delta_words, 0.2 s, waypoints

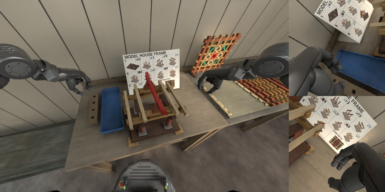R 289 326 327, 0 100 0, -43 0 90, 23, tips 15 28 125, 24 66 126, 6 66 126, -10 40 66, -21 39 59. L -287 327 324, 0 100 0, -43 0 -90, 23, tips 15 -28 124, 24 -66 125, 7 -66 125, -10 -41 66, -21 -40 59. Base. Head 0 45. Camera 1350, 0 75 66, 100 0 0

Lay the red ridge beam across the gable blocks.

done
